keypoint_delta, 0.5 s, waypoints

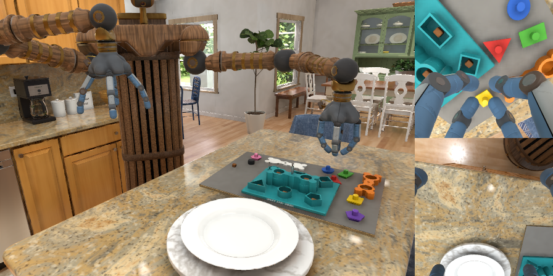R -322 190 969, 0 100 0, 97 0 25, 195, tips 0 -110 179, 109 0 179, 0 109 179, -109 0 179. L 462 374 989, 1 100 0, 49 -1 87, 28, tips 0 24 179, 23 0 179, 0 -24 179, -23 0 179. Base. Camera 543, -1 31 95, 100 3 0

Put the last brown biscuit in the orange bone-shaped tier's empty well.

R500500499500500501500501501 L341521599482500512515499491t500500500i500500500m500500500r500500500 B500500500
